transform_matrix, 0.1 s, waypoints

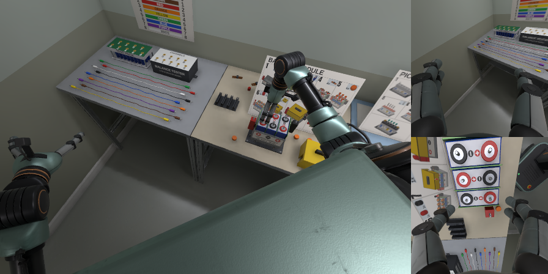R 474 -469 182, 0 0 -100, -69 73 0, 92, tips 0 -54 146, 12 54 147, -12 54 147. L 530 281 349, 93 4 -37, -5 -97 -25, 126, tips 0 75 145, 12 -74 147, -12 -74 147. Base. Camera 116 -27 801, 47 -20 -86, -39 -92 0
right matrix: -0.726 -0.688 -0.001 0.474 -0.688 0.726 0.004 -0.469 -0.002 0.004 -1.000 0.182; gripper: 0.092; thumb: 0.000 -0.054 0.146; index: 0.012 0.054 0.147; middle: -0.012 0.054 0.147
left matrix: 0.367 -0.054 0.929 0.530 -0.255 -0.966 0.044 0.281 0.895 -0.253 -0.368 0.349; gripper: 0.126; thumb: 0.000 0.075 0.145; index: 0.012 -0.074 0.147; middle: -0.012 -0.074 0.147
base: 0.000 0.000 0.000

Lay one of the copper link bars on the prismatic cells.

right matrix: -0.785 -0.619 -0.003 0.472 -0.619 0.785 0.006 -0.464 -0.001 0.007 -1.000 0.190; gripper: 0.084; thumb: 0.000 -0.052 0.146; index: 0.012 0.047 0.147; middle: -0.012 0.047 0.147
left matrix: 0.373 -0.055 0.926 0.531 -0.256 -0.966 0.046 0.282 0.892 -0.254 -0.374 0.348
